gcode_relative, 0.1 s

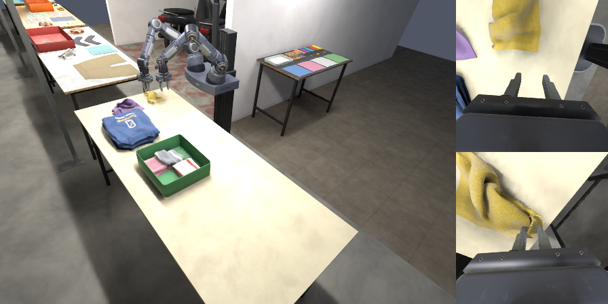R 514 -208 48, 0 0 -100, 63 -78 0, 22. L 450 1 125, 0 0 -100, -100 0 0, 44. Base. Camera 1264 1683 1045, -52 -56 -64, -77 63 8

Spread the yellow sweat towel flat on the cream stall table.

T1 G91 G1 X0.0 Y0.0 Z0.0 A0.0 B0.0 C0.0 S12.3
